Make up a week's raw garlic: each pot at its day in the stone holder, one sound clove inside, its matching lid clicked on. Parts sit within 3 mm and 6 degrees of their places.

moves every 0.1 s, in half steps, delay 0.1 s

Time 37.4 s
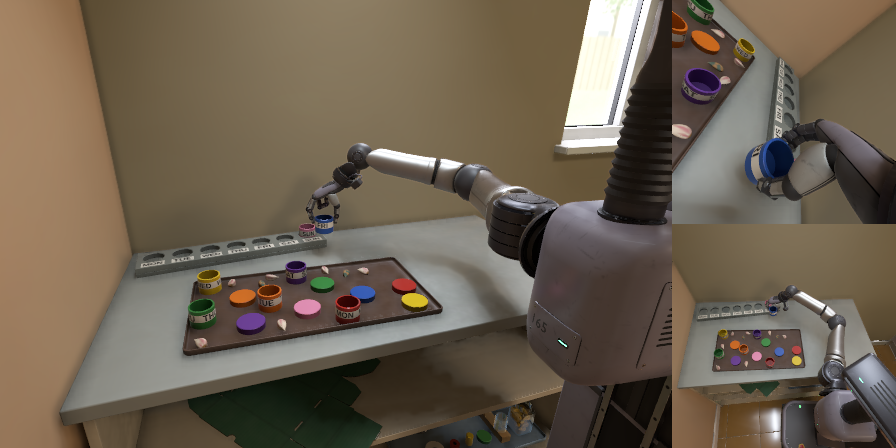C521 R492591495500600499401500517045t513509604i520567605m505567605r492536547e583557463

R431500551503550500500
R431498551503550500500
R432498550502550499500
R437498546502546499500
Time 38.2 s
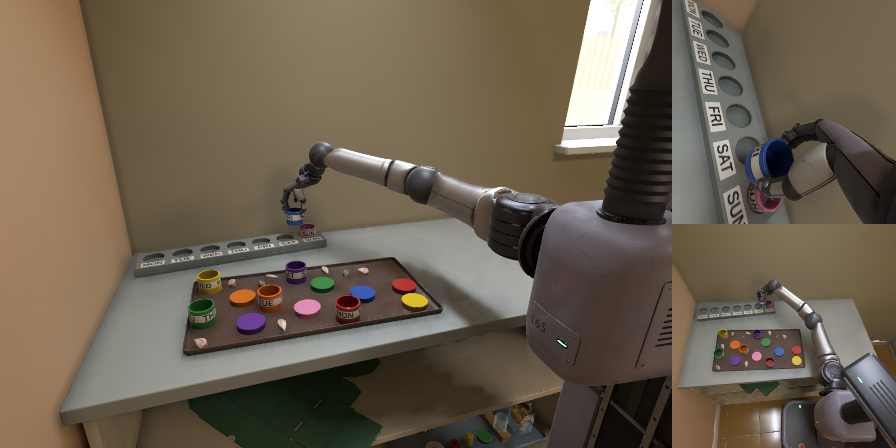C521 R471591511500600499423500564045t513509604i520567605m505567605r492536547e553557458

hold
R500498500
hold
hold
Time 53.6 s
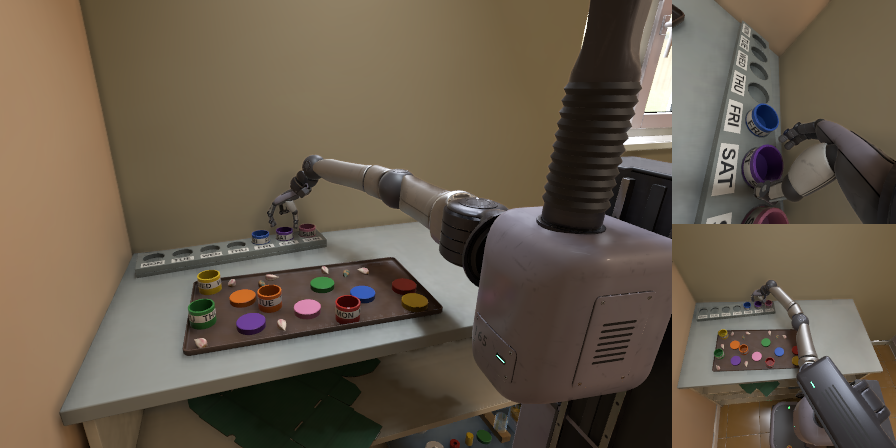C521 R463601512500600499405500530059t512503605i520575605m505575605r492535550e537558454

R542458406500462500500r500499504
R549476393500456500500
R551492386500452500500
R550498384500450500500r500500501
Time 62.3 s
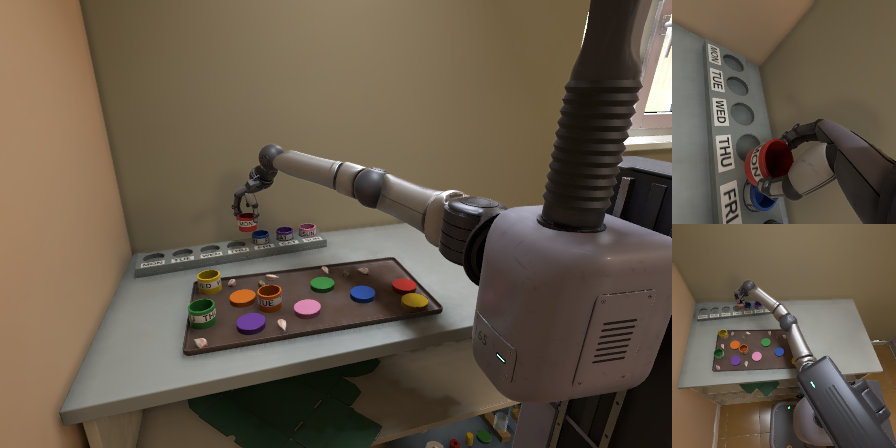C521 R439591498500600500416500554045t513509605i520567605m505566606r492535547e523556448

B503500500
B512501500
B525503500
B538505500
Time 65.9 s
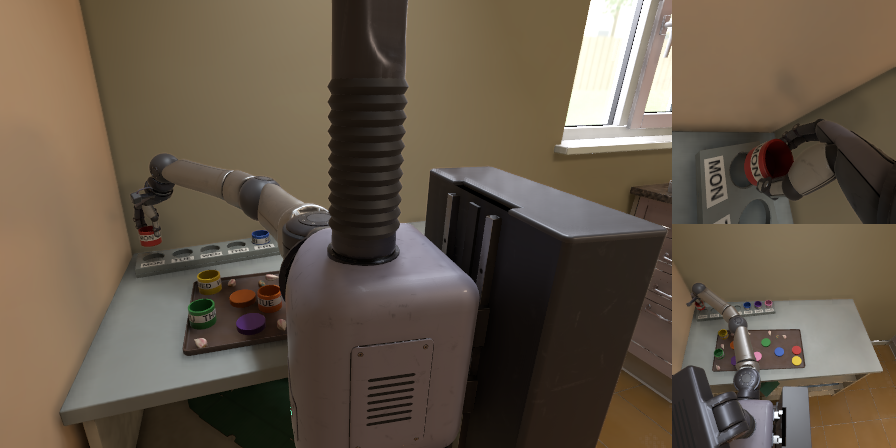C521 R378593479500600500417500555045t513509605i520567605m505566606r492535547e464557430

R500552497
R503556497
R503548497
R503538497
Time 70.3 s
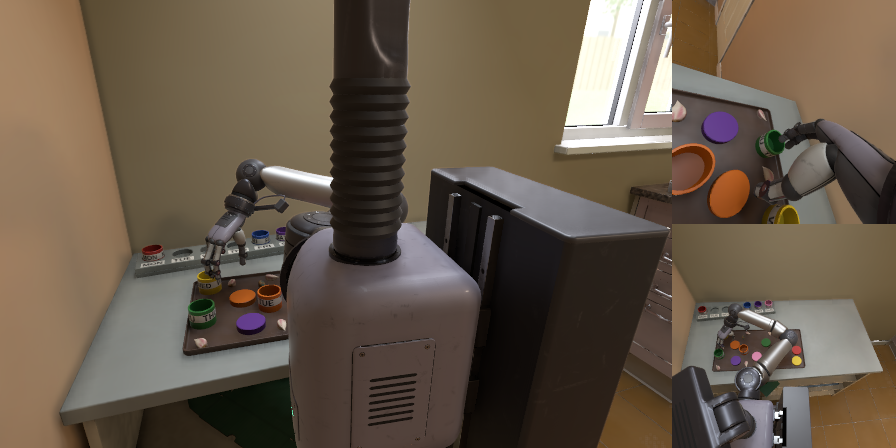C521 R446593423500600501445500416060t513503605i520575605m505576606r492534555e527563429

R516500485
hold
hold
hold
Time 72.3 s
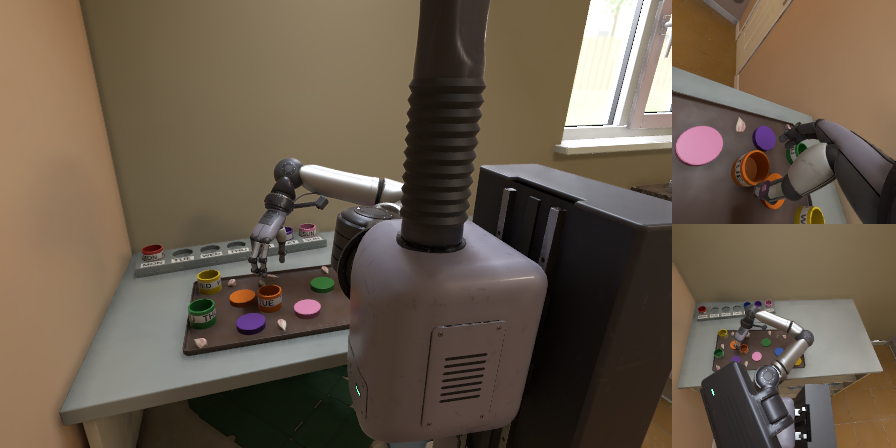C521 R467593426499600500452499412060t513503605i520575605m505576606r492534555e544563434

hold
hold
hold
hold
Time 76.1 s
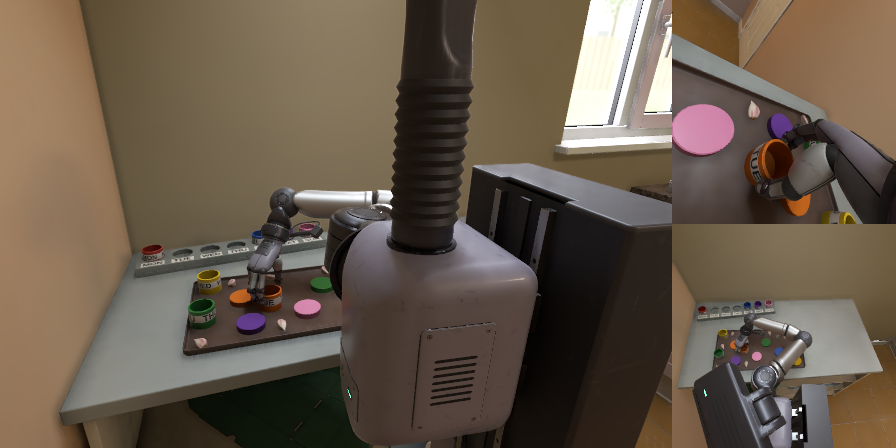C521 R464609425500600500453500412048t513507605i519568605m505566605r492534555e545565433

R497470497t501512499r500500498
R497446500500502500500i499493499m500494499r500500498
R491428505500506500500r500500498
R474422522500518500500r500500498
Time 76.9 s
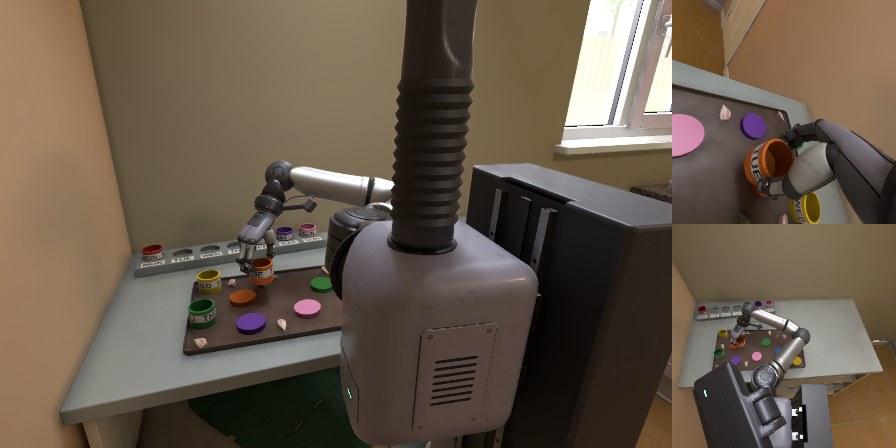C521 R458594431500600500441500419045t513509605i520567605m505566605r492534550e540562436

R423496563502550499500r500501498
R423498563503550500500
R424500565503550500500
R423500563501550502500
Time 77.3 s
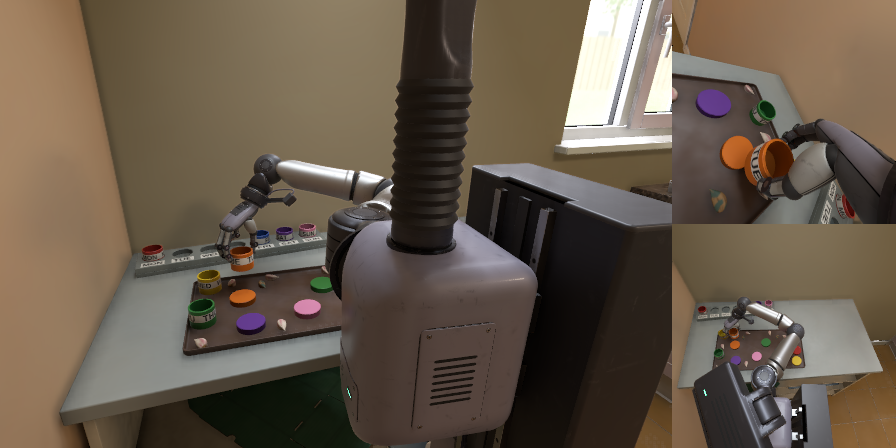C521 R446592441501600499421500439045t513509605i520567605m505566605r492535548e532560439

R423498563501550502500r499501499
R423498563501550502500
R423498563503550500500
R423500563503550500500
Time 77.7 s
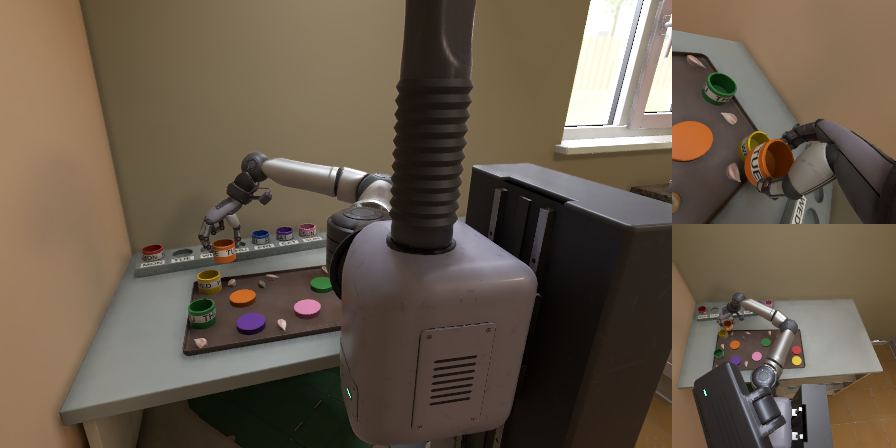C521 R433592452500600500407500463045t513509605i520567605m505566605r491536547e523558441

R423500563501550502500
R422500566501550502500
R424498565500550500500
R424498565502550499500
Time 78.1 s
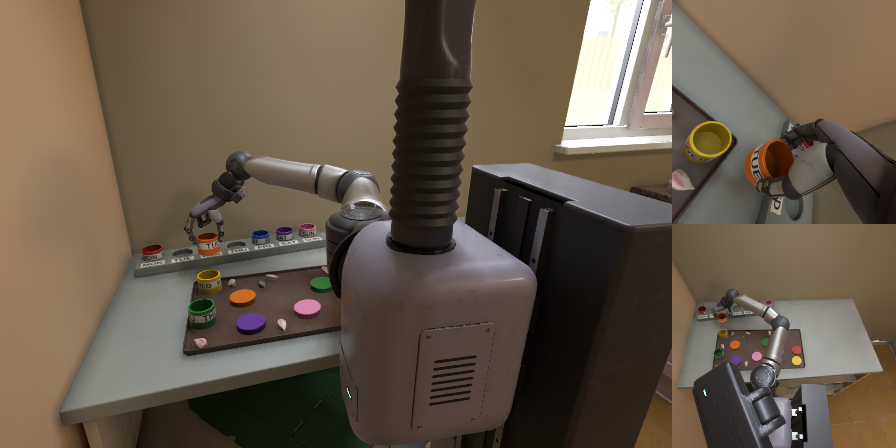C521 R420592463500600499400500491045t513509605i520567605m505566605r491536547e512557443

R423498563503550500500
R423498563503550500500
R423500563503550500500
R429500558501546502500
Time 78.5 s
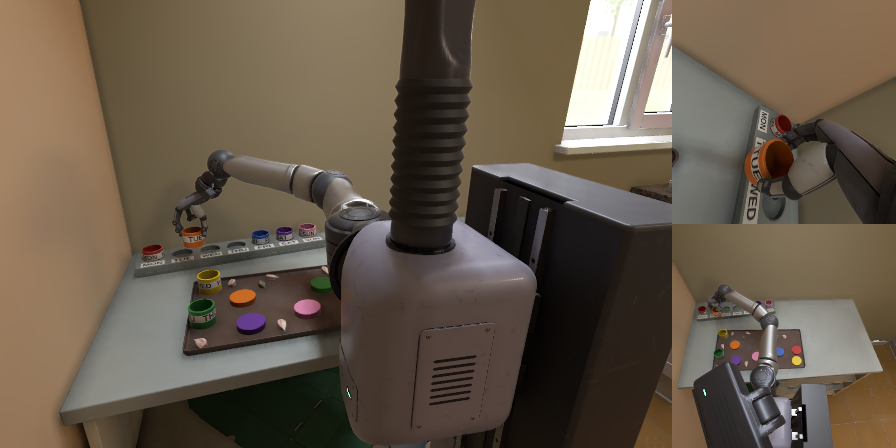C521 R407592474500600499402501520045t513509605i520567605m505566605r491536547e498557442

R438504551501540502500
R455506537503530500500
R472508526503522500500
R485506513
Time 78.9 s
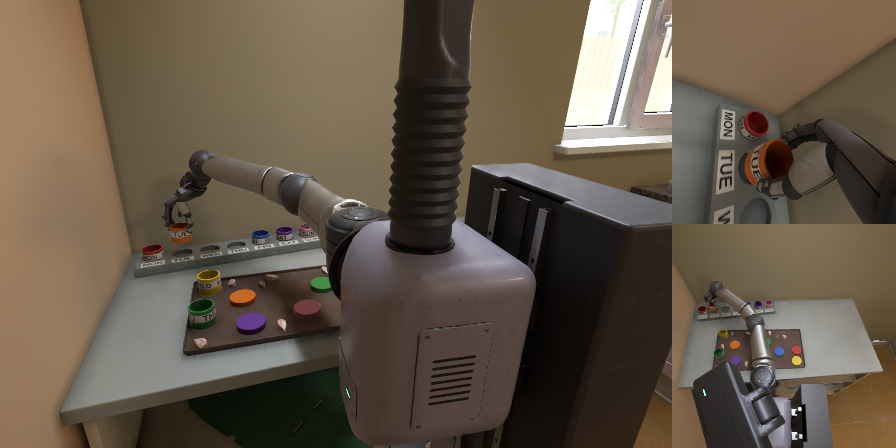C521 R396593483500600499409500542045t513509605i520567605m505566605r491536547e482557437

hold
hold
hold
hold
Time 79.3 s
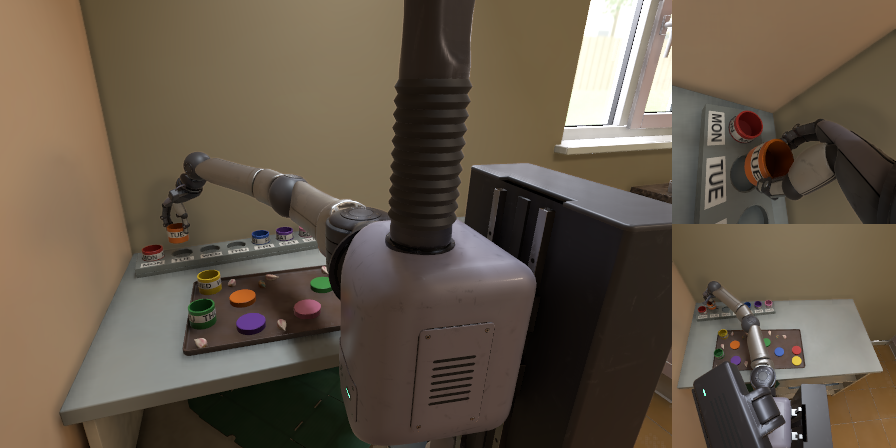C521 R394594485500600500412500547045t513509605i520567605m505566605r491536547e478557435

hold
hold
hold
R503498497
R506496498
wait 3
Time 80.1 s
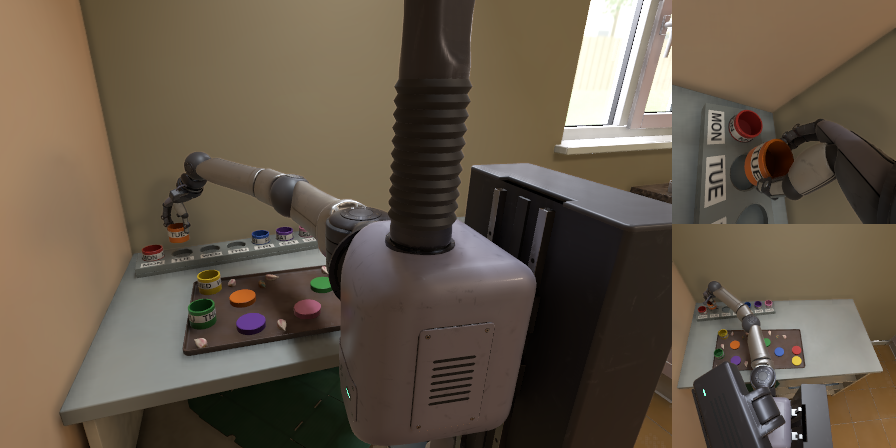C521 R395594485500600500412500547045t513509605i520567605m505566605r491536547e478557435

hold
R502518499
R503538500
R504556502
R503558500
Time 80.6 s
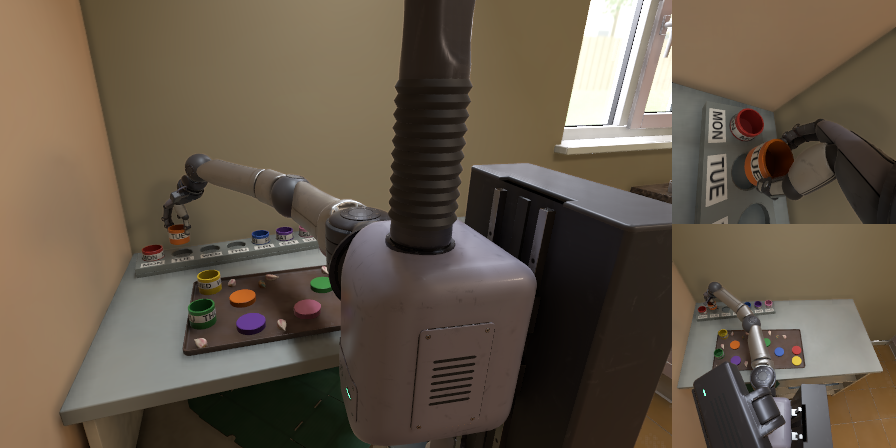C521 R395596485500600500412500547045t513509605i520567605m505566605r491536547e479558436

R503550500
R502538499
R502530499
R502524496
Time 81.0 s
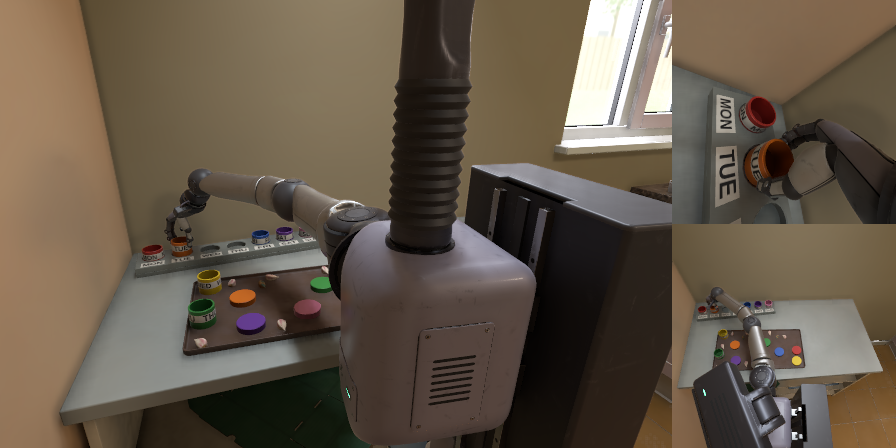C521 R395605486500600500412500547045t513509605i520567605m505566605r491536547e479560436

R502516496
hold
R502506499499500498500
Rt502511499
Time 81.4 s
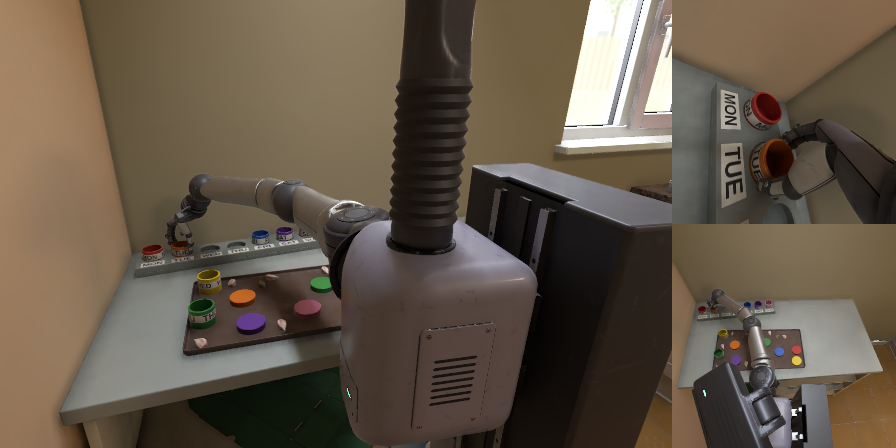C521 R395608486500600500412499547045t512509605i520567605m505566605r491536547e479561436

hold
hold
hold
R500504497t501506500i500497500m500497500
R500502497t499500500i500499500m500500501
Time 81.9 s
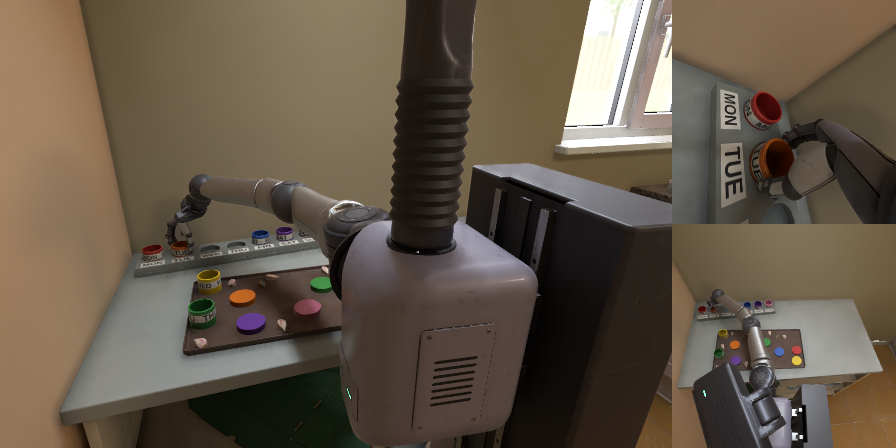C521 R395608486500600499412500547045t513509605i520567605m505566605r491536547e478561435

Rt500498500i500502500m500502500
R502500499t500497500i500503500m500503500
R502488499t500496500i500504500m500504499
R502470496t500494500i500506500m500508500r500499502
R505448493t500497500i500505500r500499504
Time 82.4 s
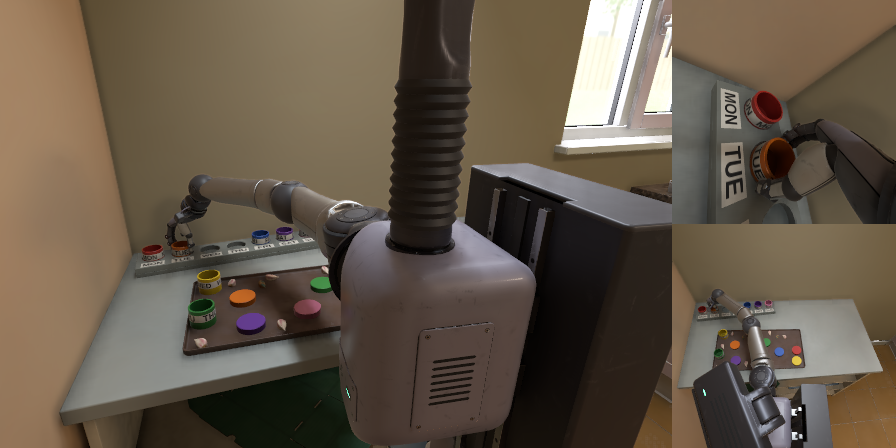C521 R395608486500600499412501547051t512506605i520570605m505569605r491536547e478561435

R508432488500502500500i500504500r500499504
R525428467500508500500r501499505
R543434442500514500500r501499504
R564454414500520500500r500499504
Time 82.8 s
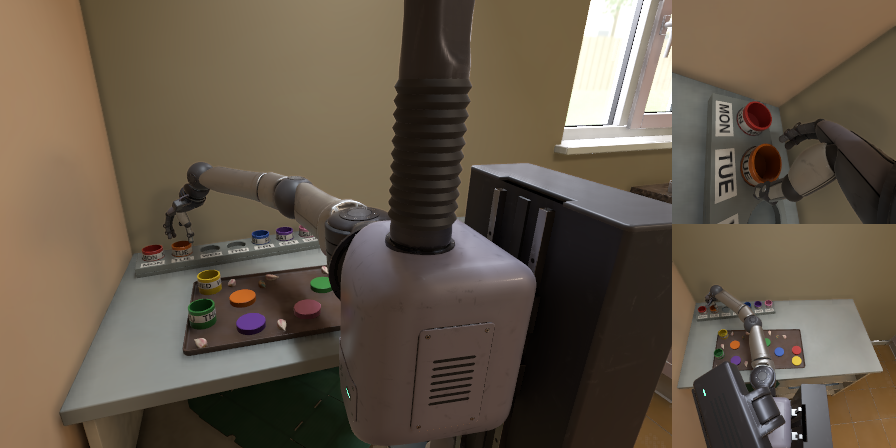C521 R396600485500600500412501547060t512503605i520575605m505576606r491535551e481558437

R577474398500526500500
R584490388500528500500r500500501e610494518
R584496385500528500500e596492510
R583500383500526500500e586486504
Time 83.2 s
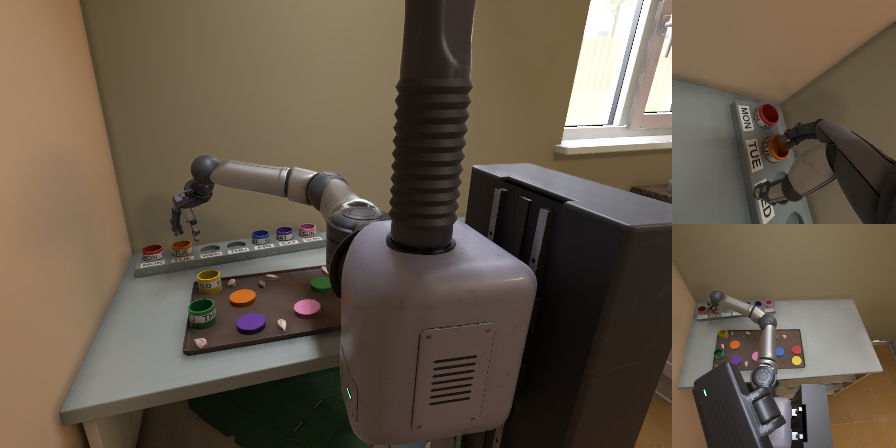C521 R407593470500600500419500559060t512503605i520576605m505576606r491534555e500557442

R582504386499526498500e571492501
R573516399499524498500e556492498
R561530417499520498500
R540540444499514498500
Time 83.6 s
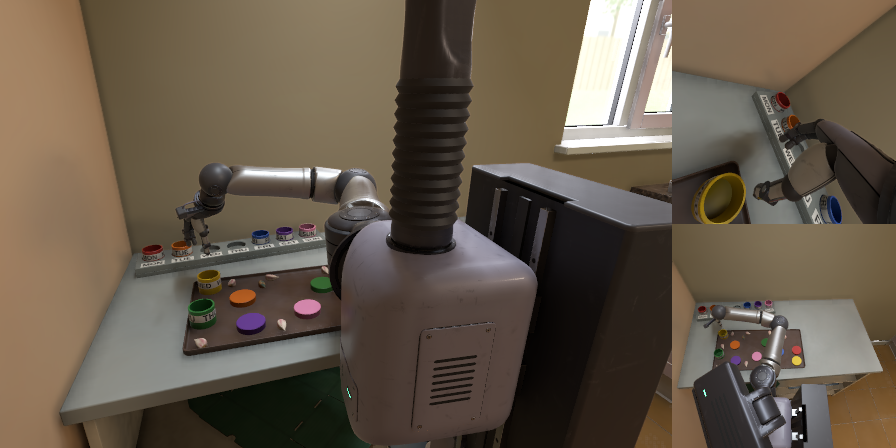C521 R421594451500600500429500570060t512503605i520576605m505576606r492534555e513556443

R522540467
R509528485
R502514493
hold
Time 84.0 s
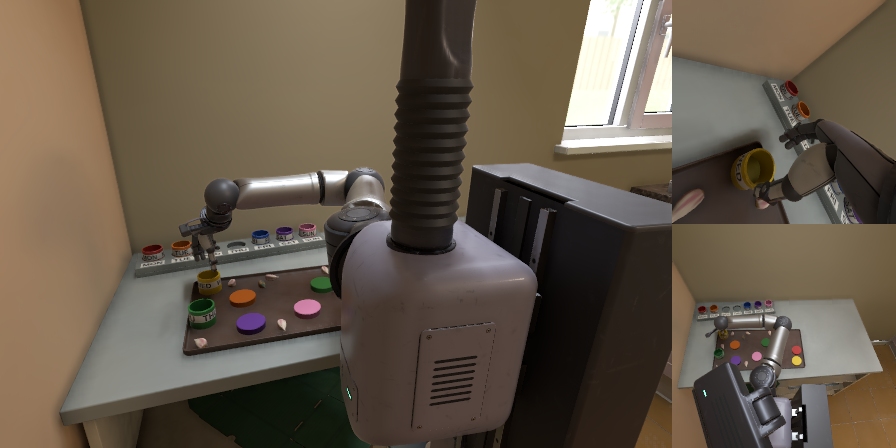C521 R426600444500600500433500575060t512503605i520576605m505576606r492534555e516555442

hold
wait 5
R497500500
hold
hold
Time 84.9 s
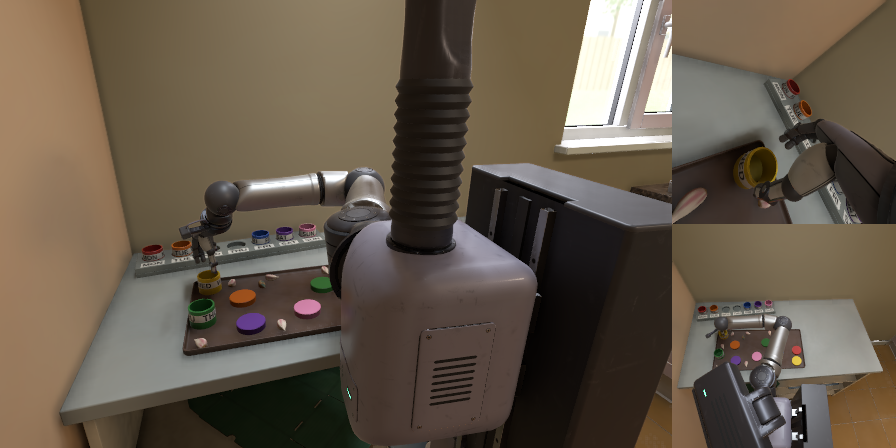C521 R426601444500600499433501575060t512503605i520576605m505576606r492534555e516555442

hold
hold
R500516497
R500534497501500502500
R500546497
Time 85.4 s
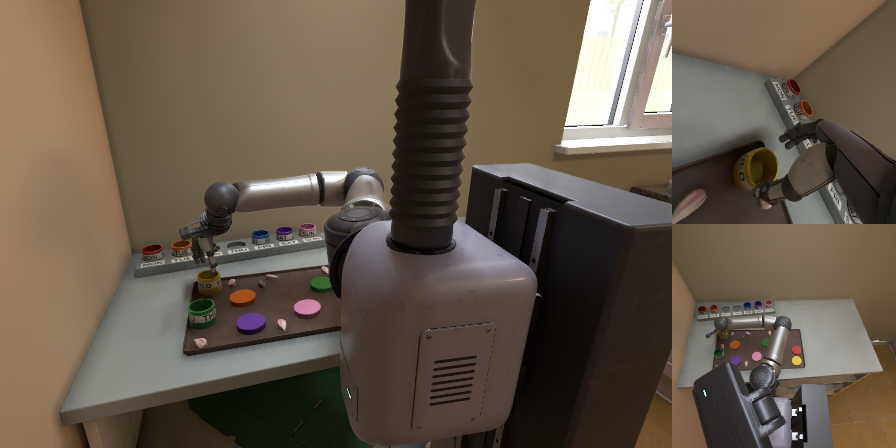C521 R426602444500600500434501575060t512503605i520576605m505576606r492534555e516555442

R499544498
R499530498
hold
R500504497
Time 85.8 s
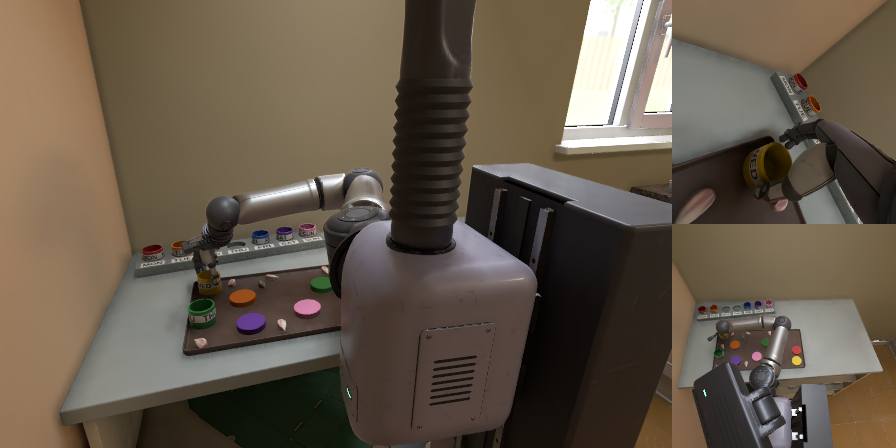C521 R425609444500600500433500575060t512503605i520576605m505576606r492534555e516556442

hold
hold
Rt500505500i500495500m500495500
R500500500
Ri500495500m500495500
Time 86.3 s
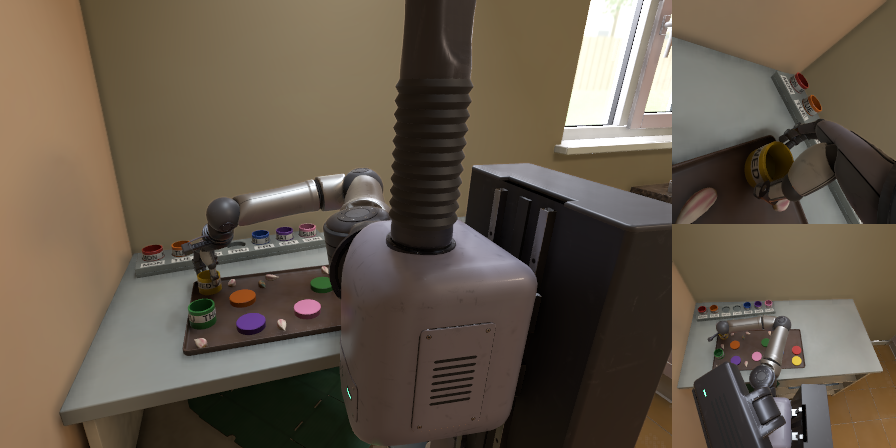C521 R426609444500600500433500575056t512505605i520573605m505574606r492534555e516556442

Rt500504500i500495500m500495500
R500500497t500504500i500495500m501495500
Rt500504500i500495500m501495500
Rt500501500i500499500m500499500
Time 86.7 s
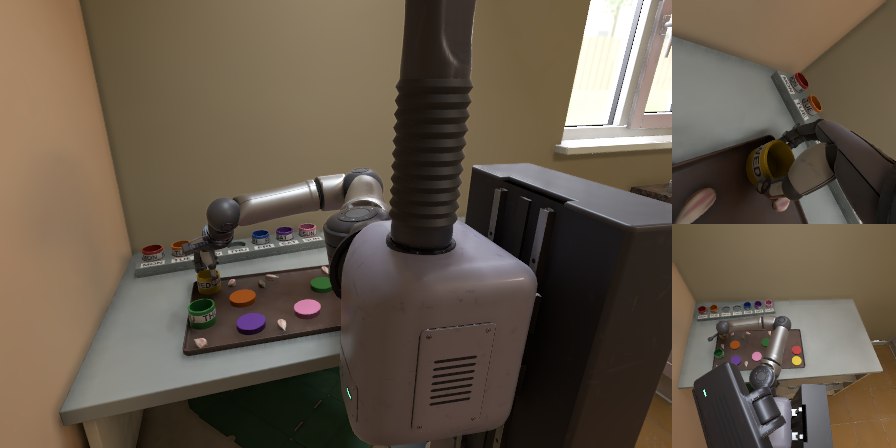C521 R426609444500600500433500575048t512508605i520568605m505568606r492534555e516556442

Rt500505500i500499500m500498499
Rt501510500i500497500m500496499r500500498
R499496498t501513499i500495500m500494499
R499486498t501512499r500500497
R499472498i499494499m500493498
R500452500i499493499r500500498
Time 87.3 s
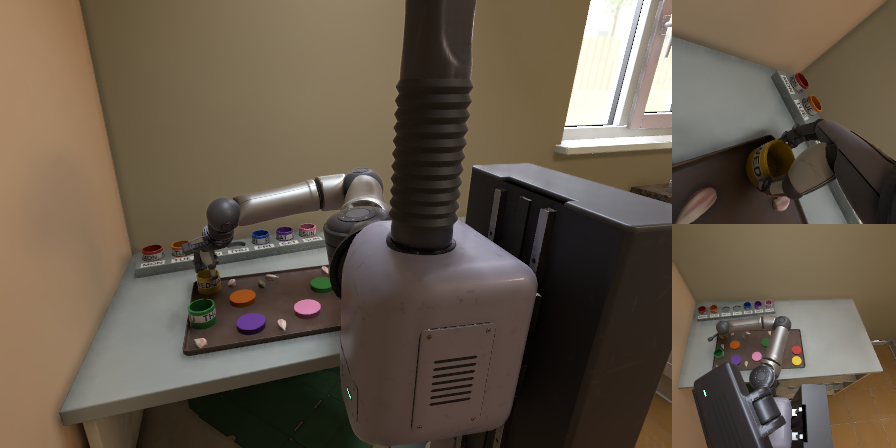C521 R426609444500600500433500575045t513510605i520568606m505568606r492534553e516556442

R498436504r500500498
R493424526t501512498m500494499r500500498
R483424552
R475442583r500500498
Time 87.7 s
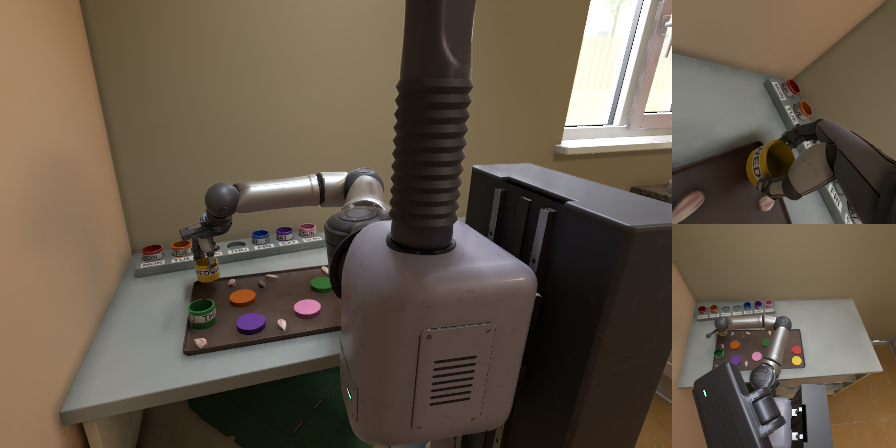C521 R425600446500600500433500575045t513509605i520567605m505567605r492534551e516556442

R468464606
R464484620
R463492626r500501498
R463496626
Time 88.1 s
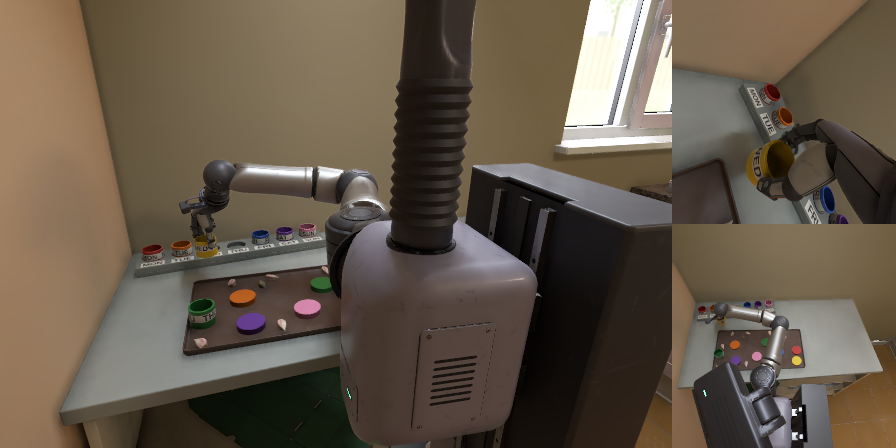C521 R421592461500600499433500575045t513509604i520567605m505567605r492534549e512556443

R465498622
R469502611
R474504594r500501500
R479508569
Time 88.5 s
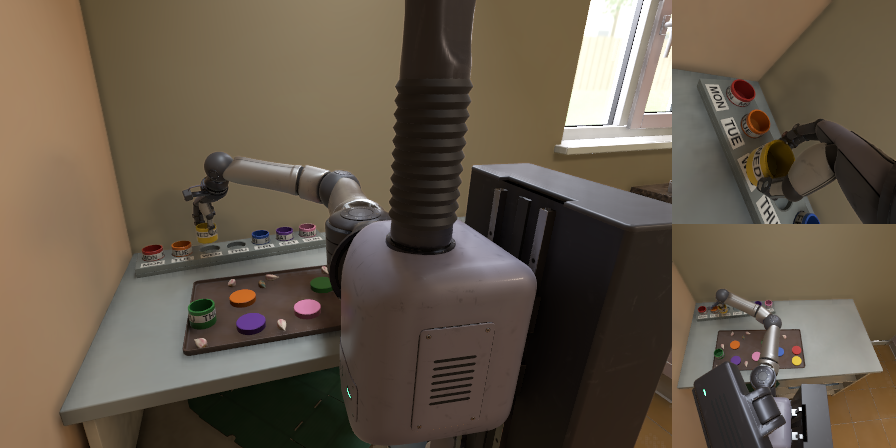C521 R415592482500600499433501575045t513509604i520567605m505567605r492535547e502557442

R486508545
R493506524503500500500
hold
hold
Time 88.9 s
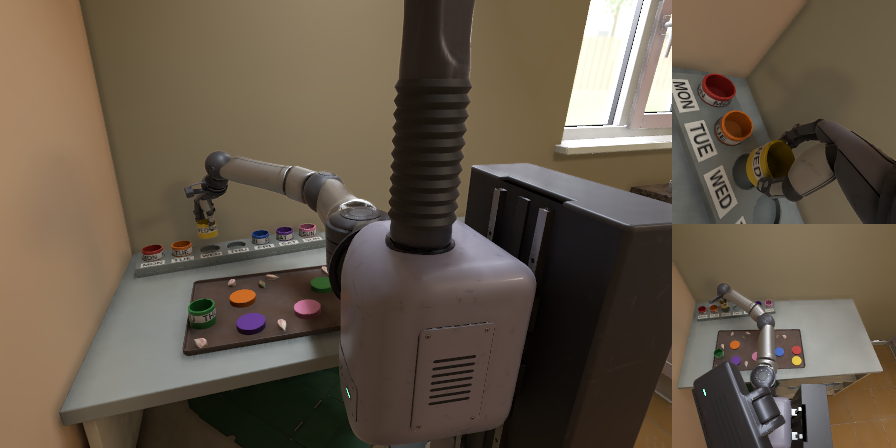C521 R412594492500600500433500575045t513509604i520567605m505567605r492536547e495557441

hold
hold
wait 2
R499518498
R497538497
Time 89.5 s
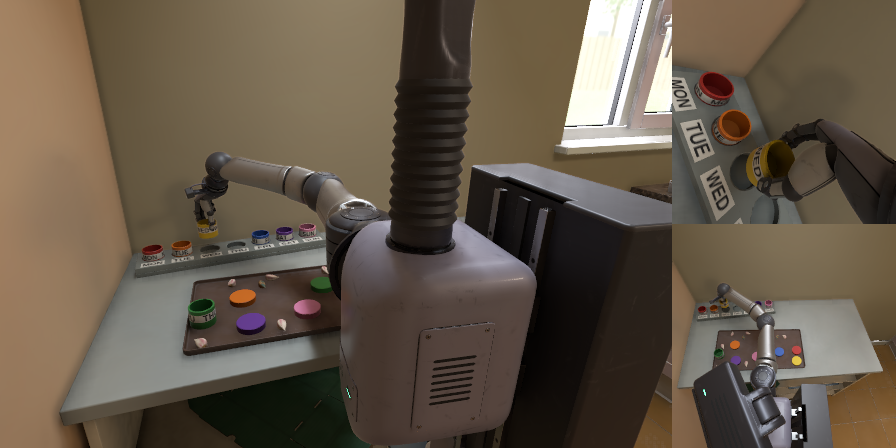C521 R412594492500600500433500575045t513509604i520567605m505567605r492536547e495557441

R497556497
R497558497
R500550497
R502538499
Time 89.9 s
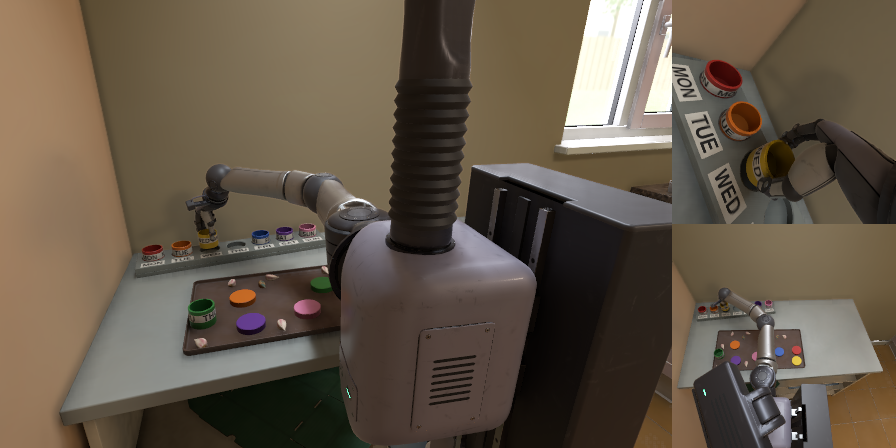C521 R411603492500600500433500575045t513509604i520567605m505567605r492536547e495558441

R500530497
R500524497
R500518497
hold
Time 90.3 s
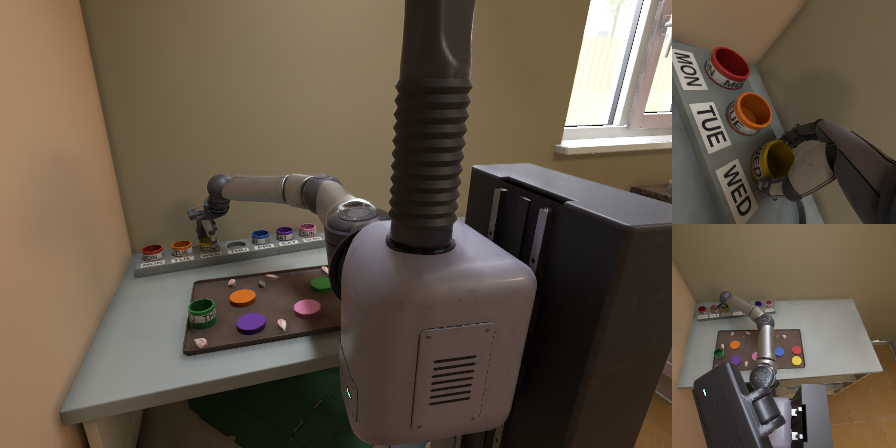C521 R411608492500600500433499575045t513509604i520566605m505567605r492536547e495558441

R500506497499500498500
hold
hold
hold
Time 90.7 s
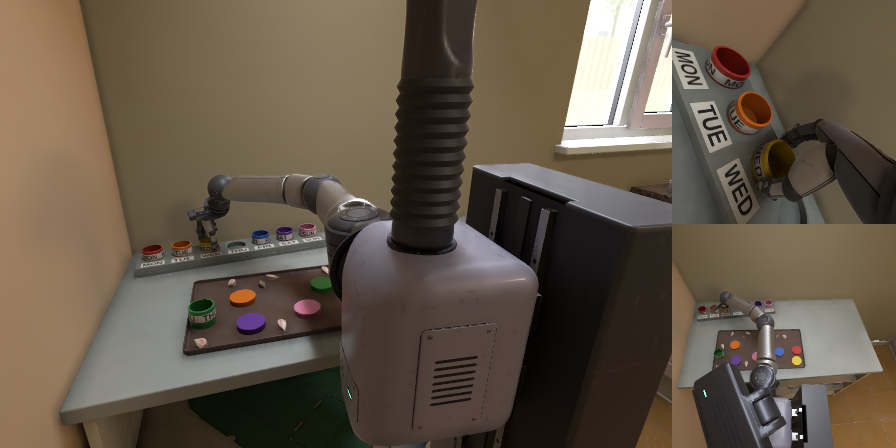C521 R411608492500600500433500575045t513510604i520567605m505567605r492536547e495559441

R499504498t500506500i500497500m500497500
R499502498t500501500i500499500m500499500
Rt500499500i500502500m500502500
R500500497t500497500i500503500m500503500
R502488499t500497500i500504500m500504500
R502470499t500494500i500507500m500506500r500499502
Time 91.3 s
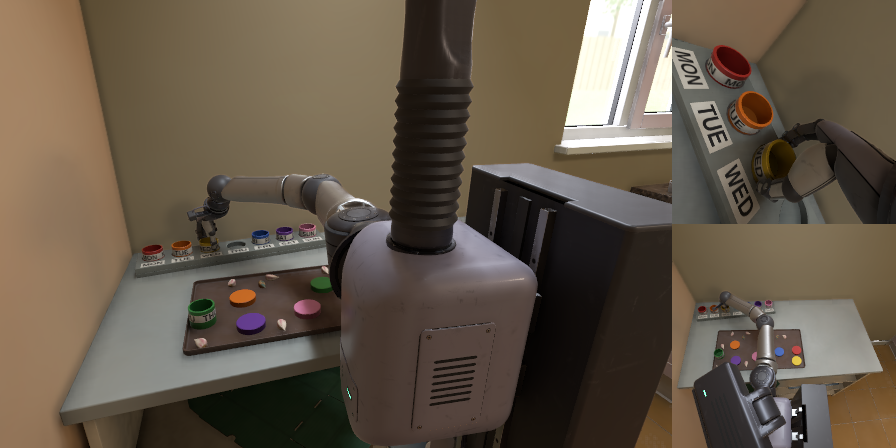C521 R411608492500600500433500575048t513508604i520568605m505569605r492536547e494559441

R502448496t500496500r500499504
R504432486500496500500m500504500r500499504
R510428458500488500500r500499505
R520434427500476500500r500499504
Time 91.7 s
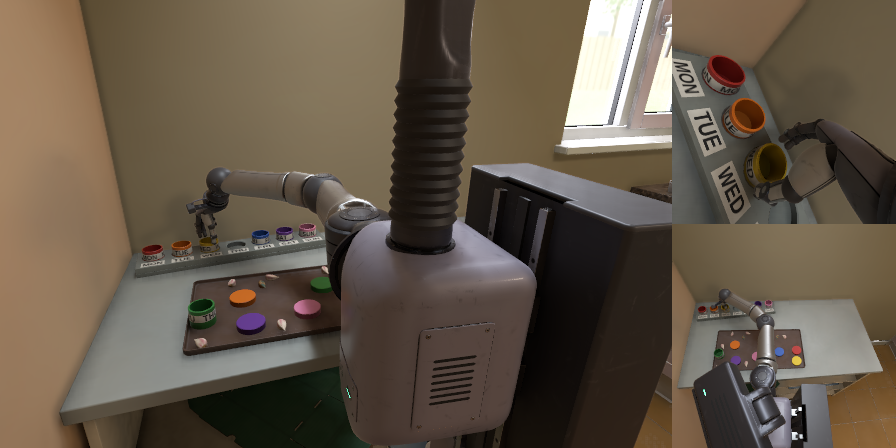C521 R411603492500600500433500575059t512503604i520575605m505574605r492535550e495558441

R530454398500466500500r500499504e576490508
R535474378500460500500r500500502e582490505
R537488369500456500500e579488502
R536496364500456500500
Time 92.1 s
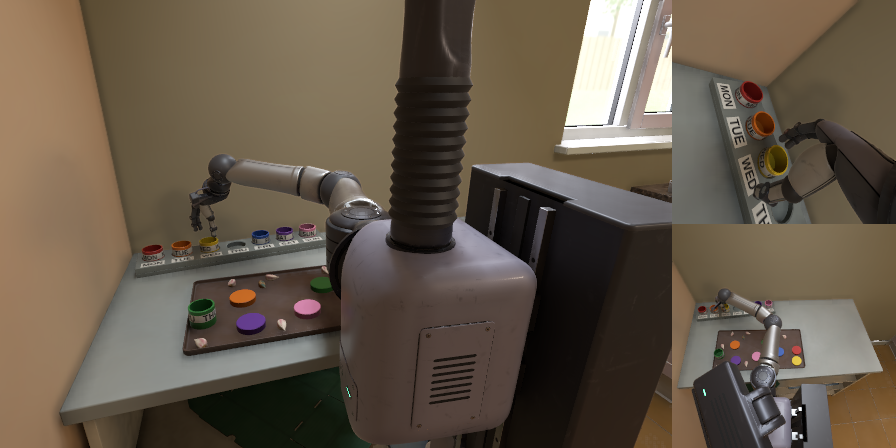C521 R415593478500600500422500563061t512502604i520575605m506576605r492533555e506557443

R538498363500454500500
R537500362497454500500
R537500362497454500500
R537500362497454500500
